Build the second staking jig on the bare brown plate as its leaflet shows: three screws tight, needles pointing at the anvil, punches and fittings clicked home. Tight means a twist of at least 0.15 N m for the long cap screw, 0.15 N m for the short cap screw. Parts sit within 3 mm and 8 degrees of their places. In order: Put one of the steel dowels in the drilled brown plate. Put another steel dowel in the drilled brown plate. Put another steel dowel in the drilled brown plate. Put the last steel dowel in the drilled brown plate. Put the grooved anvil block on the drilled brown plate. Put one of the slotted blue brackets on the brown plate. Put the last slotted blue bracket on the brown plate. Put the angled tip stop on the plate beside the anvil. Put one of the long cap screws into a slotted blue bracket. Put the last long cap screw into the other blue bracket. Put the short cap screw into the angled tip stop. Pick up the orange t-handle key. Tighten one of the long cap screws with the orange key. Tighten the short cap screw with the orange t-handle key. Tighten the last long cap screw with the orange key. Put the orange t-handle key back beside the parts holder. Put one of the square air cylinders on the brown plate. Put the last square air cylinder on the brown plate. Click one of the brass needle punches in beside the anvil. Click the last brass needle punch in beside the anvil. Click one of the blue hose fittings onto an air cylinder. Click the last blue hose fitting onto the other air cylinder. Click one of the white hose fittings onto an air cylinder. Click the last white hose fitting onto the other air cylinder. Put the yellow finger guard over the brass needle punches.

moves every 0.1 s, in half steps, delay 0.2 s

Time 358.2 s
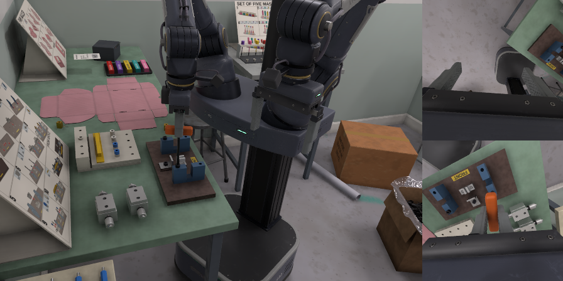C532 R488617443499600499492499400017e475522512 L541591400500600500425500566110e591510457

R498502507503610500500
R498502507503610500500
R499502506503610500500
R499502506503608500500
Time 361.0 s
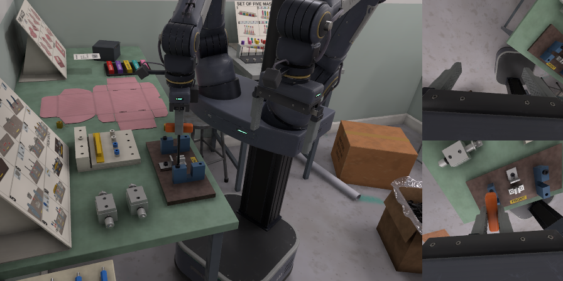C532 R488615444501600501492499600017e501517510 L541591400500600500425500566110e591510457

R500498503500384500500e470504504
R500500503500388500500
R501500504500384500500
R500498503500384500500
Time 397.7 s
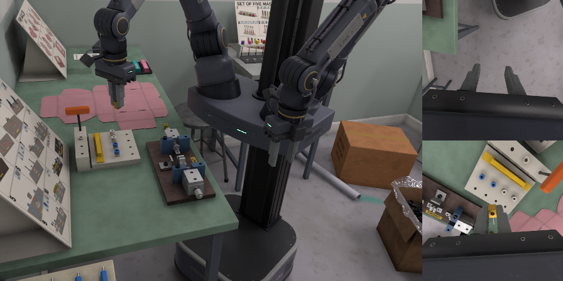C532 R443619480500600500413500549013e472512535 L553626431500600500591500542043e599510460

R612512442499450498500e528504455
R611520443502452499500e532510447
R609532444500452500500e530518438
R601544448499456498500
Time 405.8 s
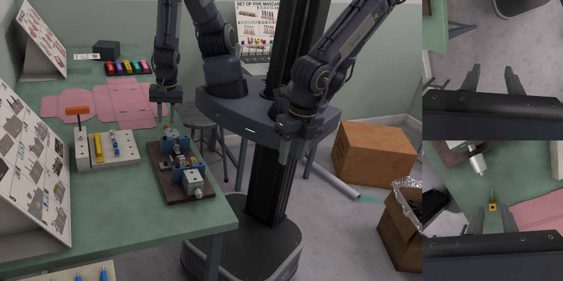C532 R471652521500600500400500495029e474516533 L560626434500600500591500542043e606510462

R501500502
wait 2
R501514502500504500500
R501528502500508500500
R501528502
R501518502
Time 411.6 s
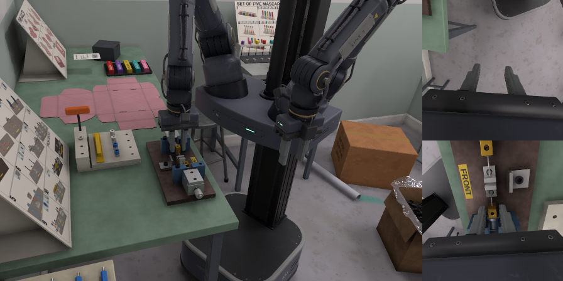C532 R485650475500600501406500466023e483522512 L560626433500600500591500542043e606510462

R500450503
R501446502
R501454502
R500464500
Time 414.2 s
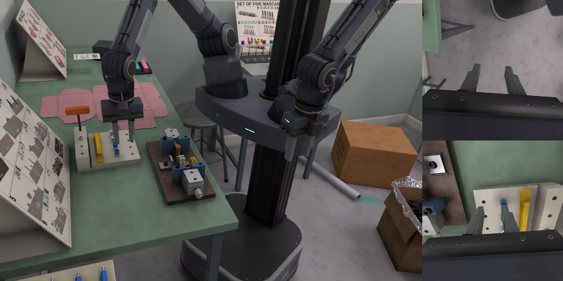C532 R444643469500600501406501466030e465528521 L565626438500600500589500545043e608509468

R496508501
R501502502
hold
hold
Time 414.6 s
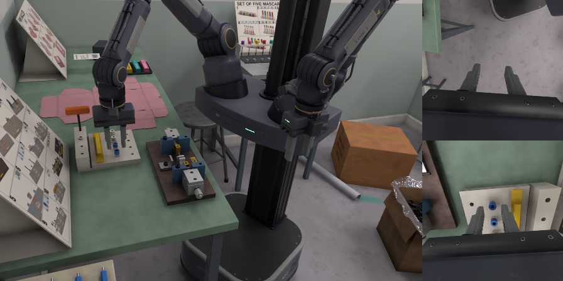C532 R440647469500600500406500466030e461532520 L565626438500600500589500545043e608509468

hold
R500512500
R500524500
R500526500
R501518502
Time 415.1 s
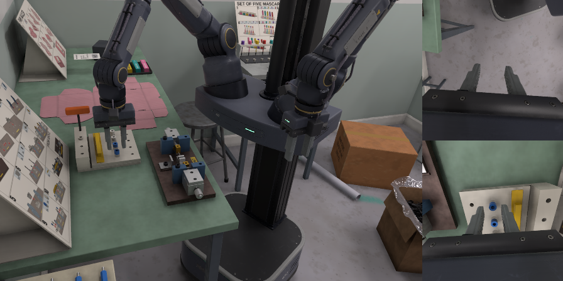C532 R440648469500600500406500466030e461532519 L565626438500600500589500545043e608509468

hold
hold
R501500502501500502470
hold
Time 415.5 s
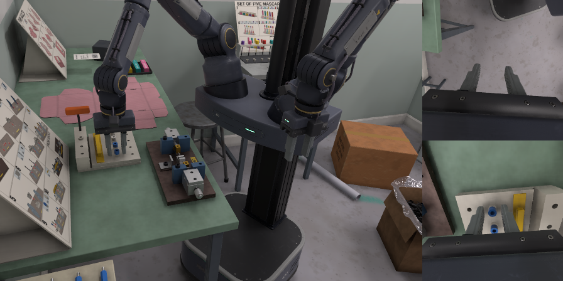C532 R440652469500600500406500466030e460535517 L565626438500600500589500545043e608509468

hold
hold
hold
hold
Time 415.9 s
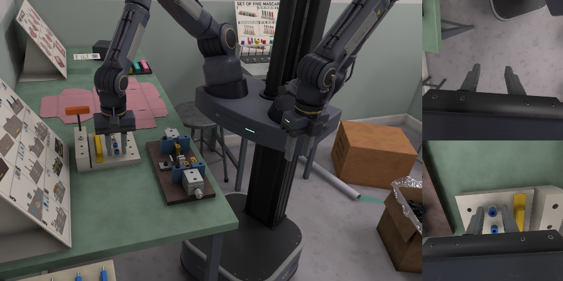C532 R440652469500600501406500466028e460535517 L565626438500600500589500545043e608509468

hold
hold
R500482503
R503462500
R512442496
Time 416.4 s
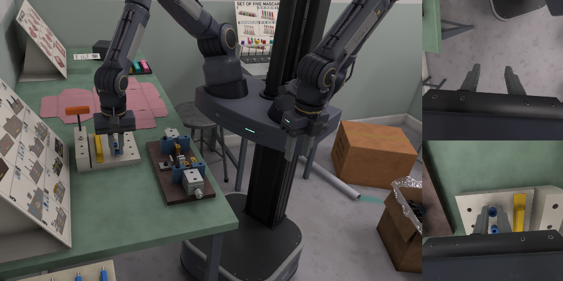C532 R440652469500600501406500466014e460535517 L565626438500600500589500545043e608509468

R527428486
R553432471
R579446455499500498500
R593464447
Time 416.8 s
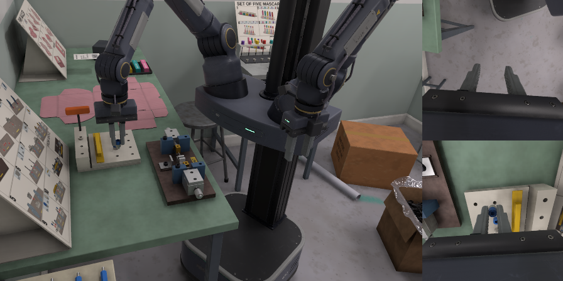C532 R443641467499600500406500466014e464529520 L565626438500600500589500545043e608509468

R598478443
R601490443
R602496442
R599498445
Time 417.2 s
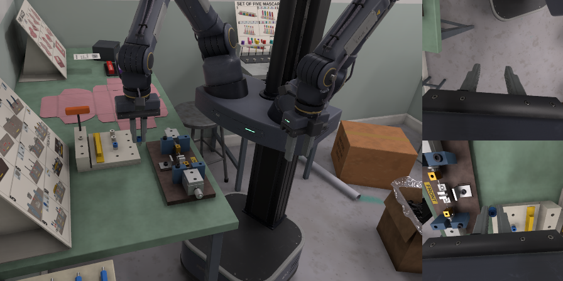C532 R462632456500600500406500466014e474525516 L565626438500600500589500545043e608509468

R599500445
R601502443
R595508446
R567520462
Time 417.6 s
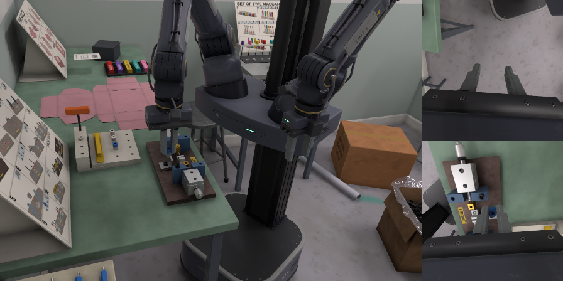C532 R484632443500600500406500466014e484527506 L565626438500600500589500545043e608509468

R541530478
R517522492
R503510500
hold
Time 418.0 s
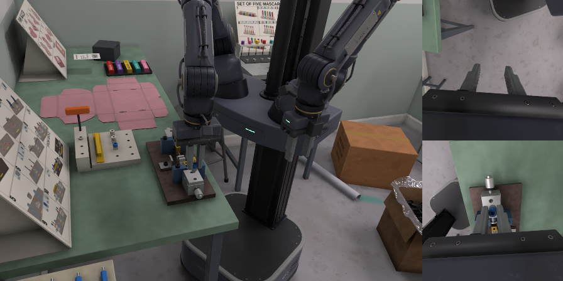C532 R500637433500600500406500466014e493532497 L565626438500600500589500545043e608509468

hold
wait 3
R498498504
hold
hold
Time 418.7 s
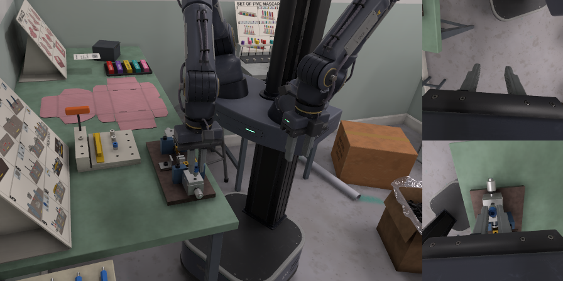C532 R500638433500600500406500466014e493533496 L565626438500600500589500545043e608509468

hold
R500506503
R500512503
R500514503
R500514503
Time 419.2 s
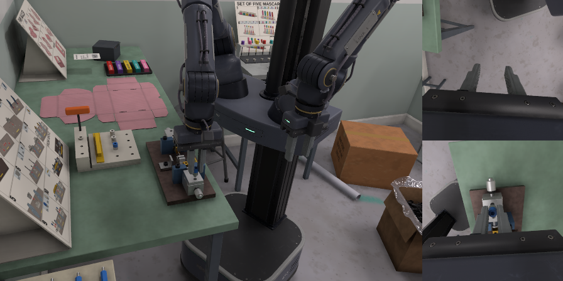C532 R500639433500600500406500466014e493533496 L565626438500600500589500545043e608509468

R500516503
R500514503
R500508503
hold
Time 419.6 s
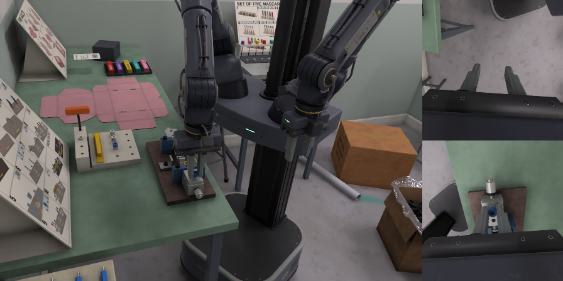C532 R500642433500600500406500466014e493535495 L565626438500600500589500545043e608509468

hold
R500502503
R500500503500500500515
R500498503500500500510
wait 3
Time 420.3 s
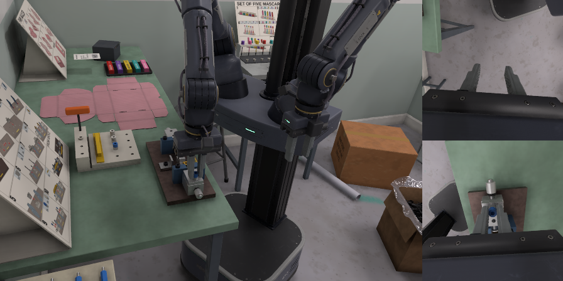C532 R500642433500600500406500466016e493535495 L565626438500600500589500545043e608509468

hold
R500496503
R500482503
R497466505
R479456519497504500500
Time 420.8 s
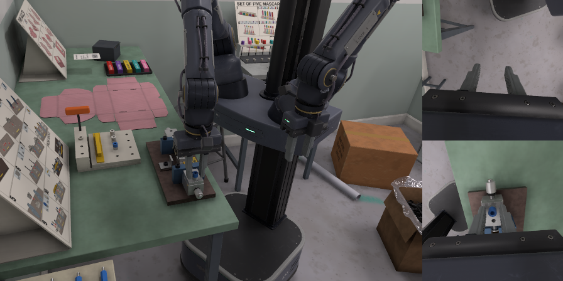C532 R500642433500600500406500466024e493535495 L565626438500600500589500545043e608509468

R453460537500506500506
R427482553500508500500
R408502565500510500500
R405514570500512500500
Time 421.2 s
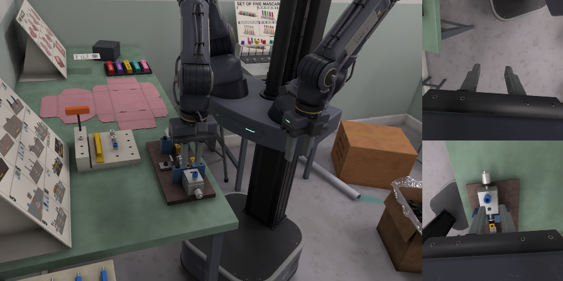C532 R495634437500600500405500468024e490529501 L565626438500600500589500545043e608509468

R403518571500512500500
R405516570500512500500
R405516570500514500500
R405516570500514500500
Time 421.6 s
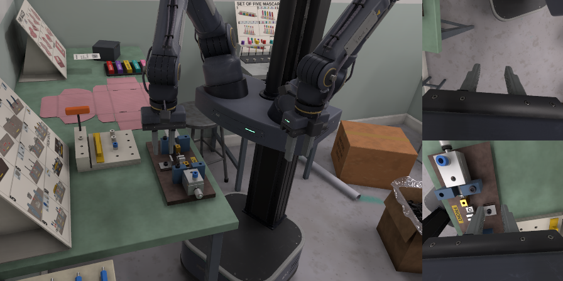C532 R477636450500600500403500475030e479526510 L565626438500600500589500545043e608509468

R405516567500512500500
R405518570501512502500
R410520566501510502500
R431522552500506500500
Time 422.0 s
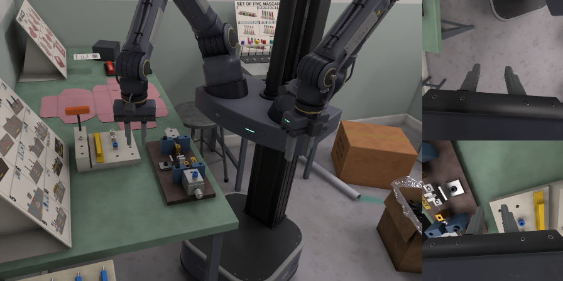C532 R453641466500600499401500486030e469526519 L565626438500600500589500545043e608509468

R452524536500504500500
R478516517
R493508508
R501502502
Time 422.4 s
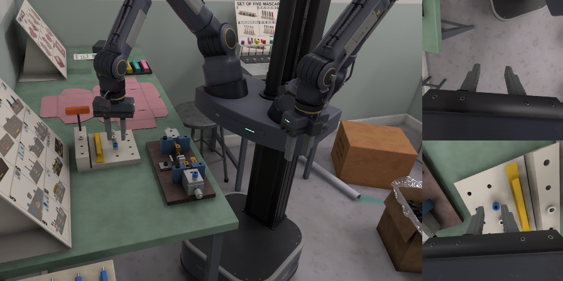C532 R438646478500600500400500492030e461528525 L565626438500600500589500545043e608509468

hold
hold
hold
hold
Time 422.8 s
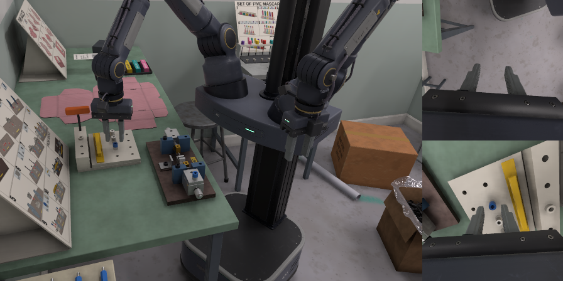C532 R437647478500600500400500492030e461529524 L565626438500600500589500545043e608509468

hold
R503498500
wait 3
R500514500
R500526500
R500526500 L501500502
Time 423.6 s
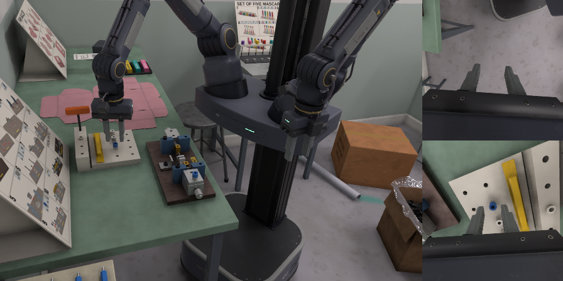C532 R437647478500600500400500492030e461529524 L565626438500600500589500545043e608509468

R500518503
R500508503
R501502502
hold
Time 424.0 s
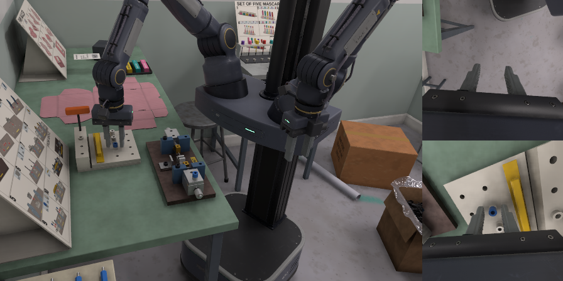C532 R437652478500600500400500492030e459532522 L565626438500600500589500545043e608509468

R501498502500500500470
hold
hold
hold
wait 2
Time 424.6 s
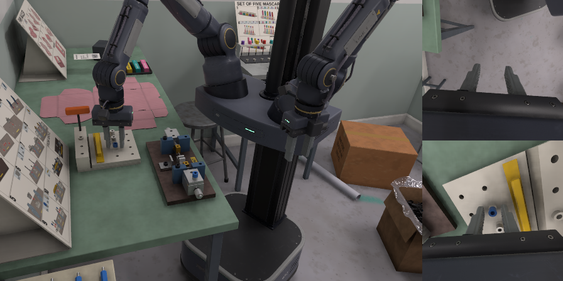C532 R437652478500600500400500492027e459532522 L565626438500600500589500545043e608509468

hold
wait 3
R501484502
R504466502
R519450508e528464519
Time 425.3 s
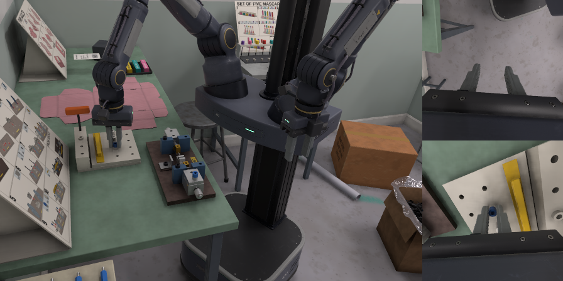C532 R437652478500600500400500492013e459532522 L565626438500600500589500545043e608509468

R539448517
R567456526
R587470536
R597478538
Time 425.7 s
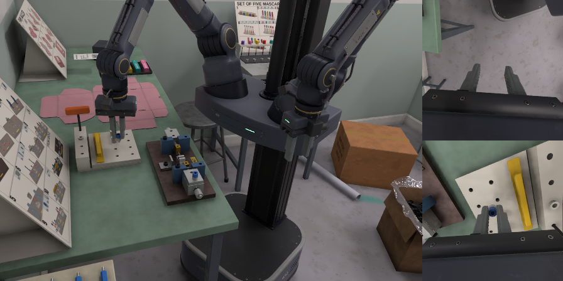C532 R441643480500600500400500492013e464525526 L565626438500600500589500545043e608509468

R598482540500500500500
R598484540
R594486538
R572496530
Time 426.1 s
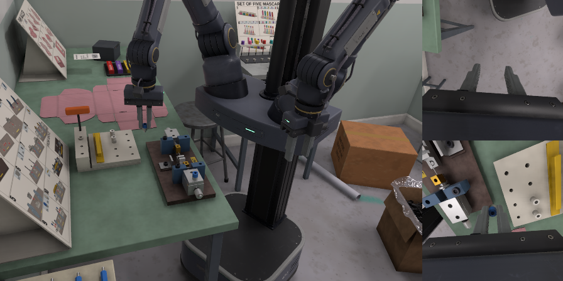C532 R461638487499600500400499492013e475516532 L565626438500600500589500545043e608509468

R546508520
R523510510
R508506504
hold
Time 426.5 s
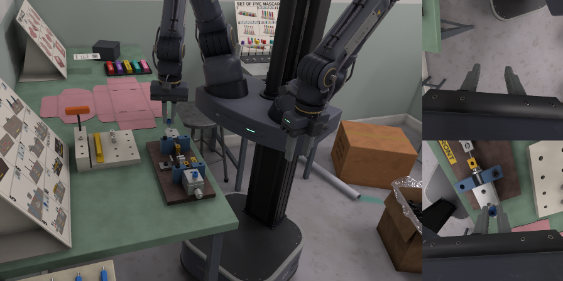C532 R477637494499600500400499492013e482512535 L565626438500600500589500545043e608509468

hold
hold
R500504503
R500510503
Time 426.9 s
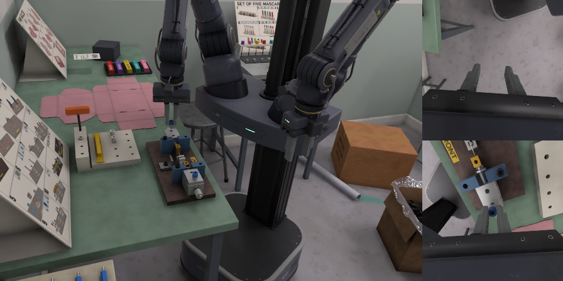C532 R478638494500600500400500492013e482512534 L565626438500600500589500545043e608509468

R500514503
R500516503
R500516503
R501514502
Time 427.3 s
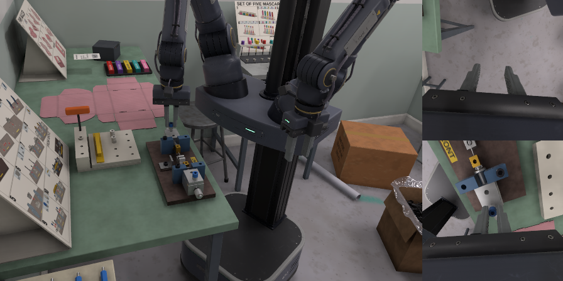C532 R478640494500600500400500492013e482513532 L565626438500600500589500545043e608509468

R501508502
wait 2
R500502503
R500500503500498500515
R501500502500498500511
hold
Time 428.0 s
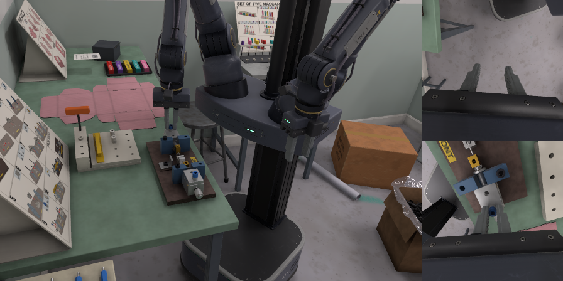C532 R478642494500600500400500492013e481514530 L565626438500600500589500545043e608509468

R501498502
hold
hold
R501496502
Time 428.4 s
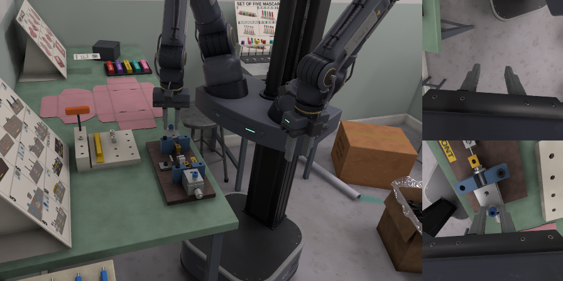C532 R478642494500600500400500492028e481514530 L565626438500600500589500545043e608509468

R501482502
R500464503
R498450501
R500448503500502500500
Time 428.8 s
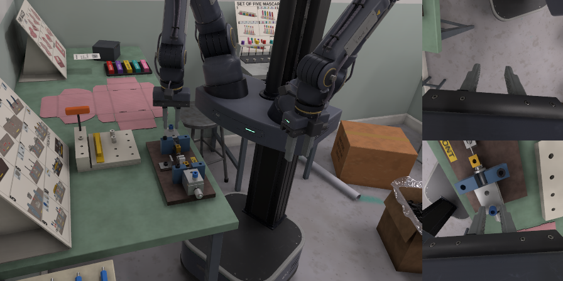C532 R478641494500600500400500491024e481513531 L565626438500600500589500545043e608509468

R501464502
hold
hold
hold
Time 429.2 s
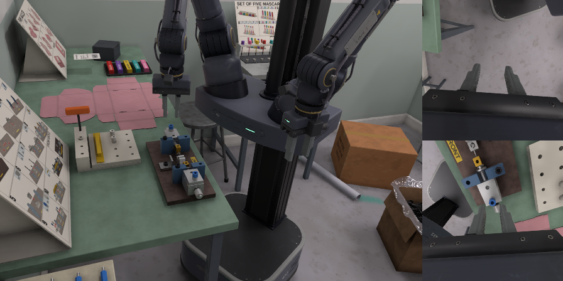C532 R478631494500600500400500492024e483510541 L565626438500600500589500545043e608509468

hold
hold
B501501500
hold
hold
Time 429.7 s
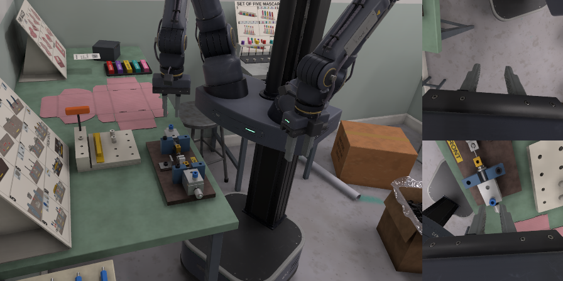C532 R478631494500600500400500492024e483510541 L565626438500600500589500545043e608509468

hold
hold
R471506502500486500506
R438516506500468500500
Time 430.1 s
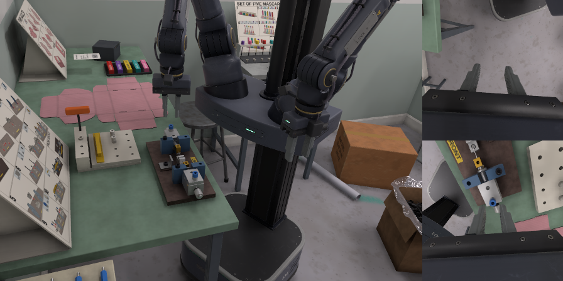C532 R478631494500600500400500492024e483510540 L565626438500600500589500545043e608509467

R412524508500450500500
R401526510500436500500
R395526509498430501500
R399526508498430501500
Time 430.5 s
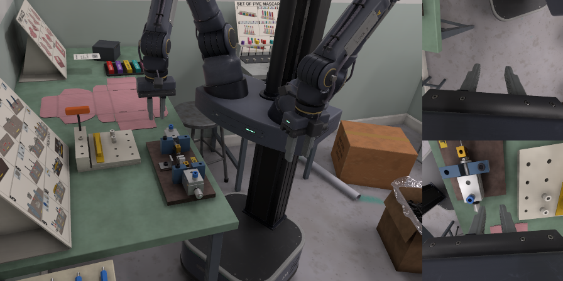C532 R463635495500600500407500464024e476513540 L565626438500600500589500545043e608509467

R398526509498428501500
R399528508500432500500
R419530508500448500500
R444530506500464503500
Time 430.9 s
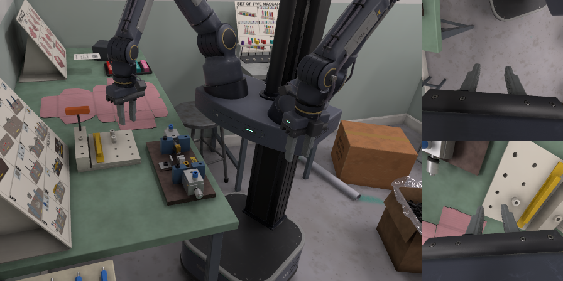C532 R443640496501600500434500425030e462521542 L565626438500600500589500545043e608509467

R474520503500482503500
R493508501
hold
hold
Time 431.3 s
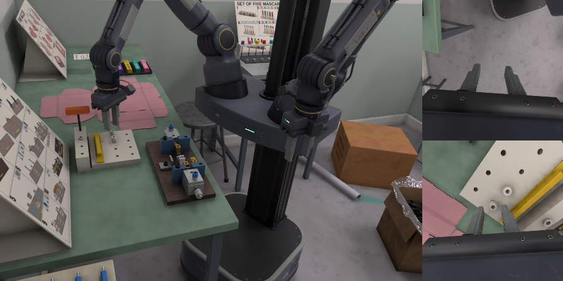C532 R430647497501600500458501409030e454528542 L565626438500600500589500545043e608509468

hold
R503514500
R503526498
R502526499
R501516502498500501500
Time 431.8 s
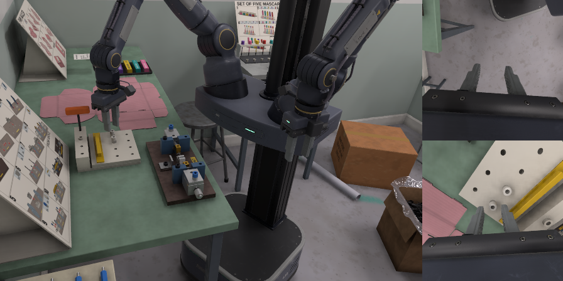C532 R430648497500600500457500410030e453529541 L565626438500600500589500545043e608509467

R502508503
hold
hold
R500498500500500500470
